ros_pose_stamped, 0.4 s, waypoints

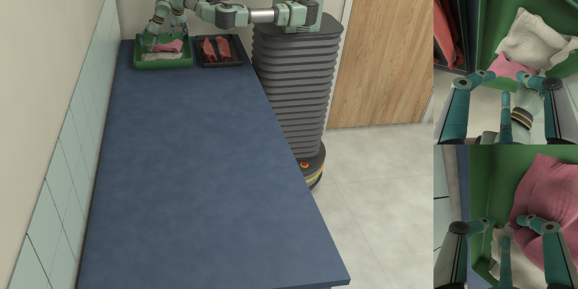R 775 -151 34, 42 7 -90, -88 28 -39, 44, tips 0 -29 146, 26 16 147, -26 15 147. L 620 -68 142, 10 -47 -88, 63 71 -31, 43, tips 0 29 146, 25 -15 147, -25 -14 147. Base. Camera 660 1850 874, -10 -79 -61, -99 13 0
right_pose: {position: {x: 0.7754, y: -0.1514, z: 0.0338}, orientation: {x: -0.592, y: 0.775, z: -0.103, w: 0.195}}
right_gripper: {position: 0.0440}
right_thumb: {thumb_x: 0.0000, thumb_y: -0.0293, thumb_z: 0.1465}
right_index: {index_x: 0.0262, index_y: 0.0155, index_z: 0.1466}
right_middle: {middle_x: -0.0261, middle_y: 0.0152, middle_z: 0.1467}
left_pose: {position: {x: 0.6201, y: -0.0684, z: 0.1418}, orientation: {x: 0.316, y: 0.916, z: -0.211, w: 0.127}}
left_gripper: {position: 0.0425}
left_thumb: {thumb_x: 0.0000, thumb_y: 0.0295, thumb_z: 0.1465}
left_index: {index_x: 0.0250, index_y: -0.0147, index_z: 0.1468}
left_middle: {middle_x: -0.0255, middle_y: -0.0144, middle_z: 0.1469}
base: {forward: 0.0000, left: 0.0000, turn_left: 0.000}

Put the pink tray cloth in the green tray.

right_pose: {position: {x: 0.7753, y: -0.1472, z: 0.0338}, orientation: {x: -0.593, y: 0.773, z: -0.105, w: 0.196}}
right_gripper: {position: 0.0425}
right_thumb: {thumb_x: 0.0000, thumb_y: -0.0293, thumb_z: 0.1464}
right_index: {index_x: 0.0250, index_y: 0.0149, index_z: 0.1466}
right_middle: {middle_x: -0.0251, middle_y: 0.0146, middle_z: 0.1468}
left_pose: {position: {x: 0.6197, y: -0.0681, z: 0.1422}, orientation: {x: 0.316, y: 0.916, z: -0.211, w: 0.127}}
left_gripper: {position: 0.0427}
left_index: {index_x: 0.0248, index_y: -0.0147, index_z: 0.1468}
left_middle: {middle_x: -0.0256, middle_y: -0.0151, middle_z: 0.1469}
base: {forward: 0.0000, left: -0.0004, turn_left: 0.000}
